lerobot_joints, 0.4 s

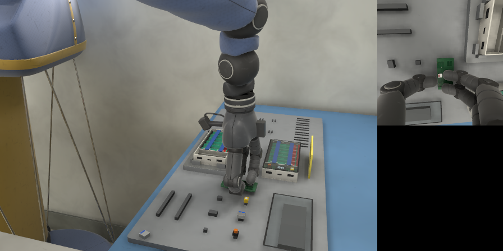R joints 92 52 -112 107 -65 -7 66, 723 -336 25, 7 5 -100, 22 97 6, 9, tips 0 -17 159, 15 15 160, -15 14 160. Torso joints 728. Base. Camera 739 -1049 433, -17 92 -36, 98 18 0
{"j1.pos": 92.4, "j2.pos": 52.4, "j3.pos": -112.3, "j4.pos": 106.7, "j5.pos": -65.3, "j6.pos": -6.5, "j7.pos": 65.8, "grip.pos": 6, "thumb_x.pos": 0.0, "thumb_y.pos": -16.8, "thumb_z.pos": 159.1, "index_x.pos": 15.2, "index_y.pos": 14.6, "index_z.pos": 160.1, "middle_x.pos": -15.2, "middle_y.pos": 14.0, "middle_z.pos": 159.6, "t1.pos": 728.0, "forward.pos": 0.0, "left.pos": 0.0, "turn_left.pos": 0.0}

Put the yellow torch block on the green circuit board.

{"j1.pos": 94.9, "j2.pos": 52.7, "j3.pos": -112.6, "j4.pos": 106.8, "j5.pos": -67.4, "j6.pos": -4.3, "j7.pos": 64.4, "grip.pos": 8, "thumb_x.pos": 0.0, "thumb_y.pos": -17.8, "thumb_z.pos": 158.1, "index_x.pos": 15.2, "index_y.pos": 16.6, "index_z.pos": 160.1, "middle_x.pos": -15.2, "middle_y.pos": 16.1, "middle_z.pos": 159.7, "t1.pos": 721.0, "forward.pos": 0.0, "left.pos": 0.0, "turn_left.pos": 0.0}
